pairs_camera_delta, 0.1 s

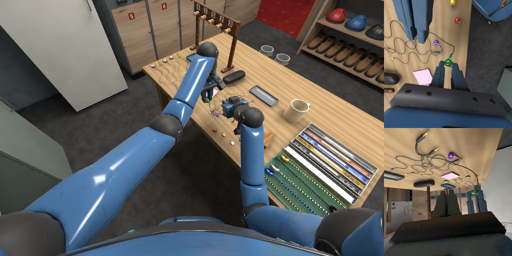R 155 -114 757, -19 -37 91, -95 29 -8, 7. L 69 -139 777, 6 57 82, -90 38 -20, 20. Camera 686, 0 -56 -83

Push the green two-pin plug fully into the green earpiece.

R: position x=+31 y=-15 z=+28 rotation rx=-5.9 ry=+8.1 rz=+12.5 grip=+1 | L: position x=-20 y=+9 z=+18 rotation rx=-3.3 ry=+3.9 rz=+8.4 grip=-20
